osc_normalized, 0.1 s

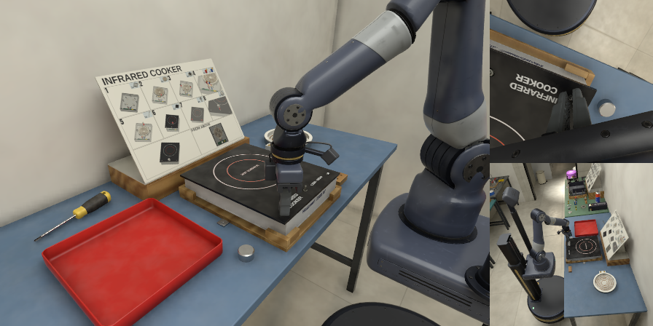R 325 263 76, -1 0 -100, -64 77 1, 8. Base. Camera 43 746 466, 56 -69 -45, -78 -63 0

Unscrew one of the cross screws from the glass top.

[0.000, 0.001, 0.000, -0.010, -0.003, 0.356, 1.00, 0.000, 0.000, 0.000]
